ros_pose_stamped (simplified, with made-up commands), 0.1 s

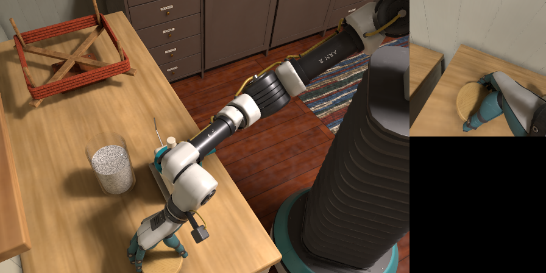R 563 -561 919, 22 12 -97, 54 -84 2, 93, tips 15 -11 123, 21 97 126, 3 97 126, -13 93 122, -28 93 108. Camera 805 -372 1736, -60 -19 -78, -31 95 0
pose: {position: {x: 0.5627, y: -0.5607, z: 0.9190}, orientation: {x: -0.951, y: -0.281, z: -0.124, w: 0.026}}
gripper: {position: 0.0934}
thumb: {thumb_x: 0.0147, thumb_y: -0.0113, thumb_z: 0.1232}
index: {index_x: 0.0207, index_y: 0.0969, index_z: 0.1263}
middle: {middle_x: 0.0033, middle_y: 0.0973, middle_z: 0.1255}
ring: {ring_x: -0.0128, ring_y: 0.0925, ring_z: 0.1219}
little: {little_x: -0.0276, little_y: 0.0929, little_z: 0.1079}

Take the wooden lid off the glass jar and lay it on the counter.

pose: {position: {x: 0.5624, y: -0.5615, z: 0.9081}, orientation: {x: -0.952, y: -0.280, z: -0.124, w: 0.024}}
gripper: {position: 0.0787}
thumb: {thumb_x: 0.0137, thumb_y: 0.0357, thumb_z: 0.1252}
index: {index_x: 0.0200, index_y: 0.0697, index_z: 0.1271}
middle: {middle_x: 0.0053, middle_y: 0.0783, middle_z: 0.1245}
ring: {ring_x: -0.0125, ring_y: 0.0878, ring_z: 0.1222}
little: {little_x: -0.0277, little_y: 0.0929, little_z: 0.1081}
